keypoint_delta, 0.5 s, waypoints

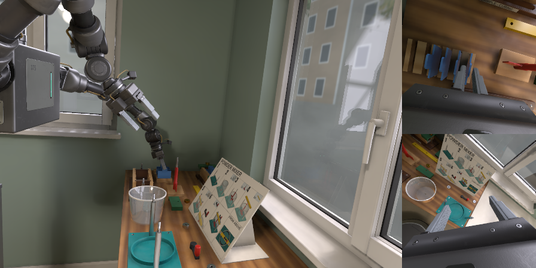R -173 117 854, 66 71 26, 72 -50 -48, 90. L -180 485 1565, 38 92 10, 26 0 -96, 16. Base. Camera 580, 2 16 99, 100 -10 0

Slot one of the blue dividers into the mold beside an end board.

R499500500 L504512500501499501501499501 B500500500
